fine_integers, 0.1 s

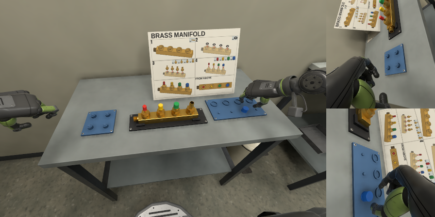R 457 -422 940, 27 -23 -94, 64 77 0, 21, tips 15 22 124, 15 72 126, 6 44 74, -10 40 66, -22 39 60. L 388 326 1022, 32 19 -93, -50 86 1, 22, tips 17 -21 106, 17 -73 107, 6 -43 74, -10 -40 66, -21 -39 60. Base. Head -7 47. Camera 99 -10 1346, 67 -8 -74, -12 -99 0
45725,-42167,94014,9541,26345,-1769,2133,1543,2170,12427,1477,7247,12579,634,4359,7391,-956,4046,6564,-2172,3877,5958,38797,32580,102185,-7218,26725,1481,2168,1677,-2122,10622,1658,-7258,10741,643,-4321,7442,-974,-4010,6597,-2102,-3945,5979,0,0,0,-1221,8256

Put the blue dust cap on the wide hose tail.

45786,-42235,92591,9545,26345,-1763,2134,1553,2161,12429,1459,7204,12577,629,4363,7405,-957,4047,6576,-2158,3878,5963,38784,32593,102186,-7222,26734,1469,2187,1670,-2123,10616,1679,-7280,10731,646,-4327,7372,-979,-4005,6588,-2077,-3947,5994,-7,-16,-1,-1232,8251
